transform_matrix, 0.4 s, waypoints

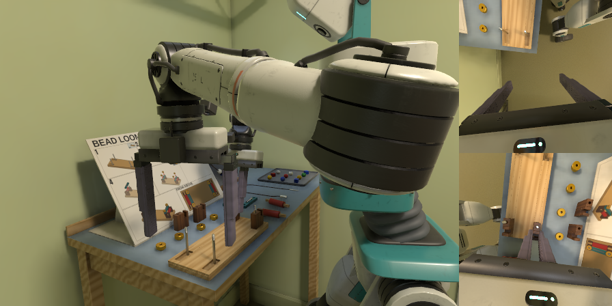R 364 -3 51, 6 20 -98, 96 -29 0, 15. L 350 360 149, 0 0 -100, -100 3 0, 128. Base. Camera 165 774 358, 26 -95 -18, -97 -26 -4
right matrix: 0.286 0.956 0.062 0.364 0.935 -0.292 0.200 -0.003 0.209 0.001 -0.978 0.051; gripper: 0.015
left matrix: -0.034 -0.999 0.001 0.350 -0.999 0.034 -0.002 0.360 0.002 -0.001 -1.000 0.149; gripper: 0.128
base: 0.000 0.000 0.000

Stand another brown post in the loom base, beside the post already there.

right matrix: 0.287 0.956 0.060 0.364 0.936 -0.293 0.196 -0.003 0.205 0.000 -0.979 0.048; gripper: 0.001
left matrix: -0.038 -0.999 0.001 0.353 -0.999 0.038 -0.002 0.355 0.002 -0.001 -1.000 0.148
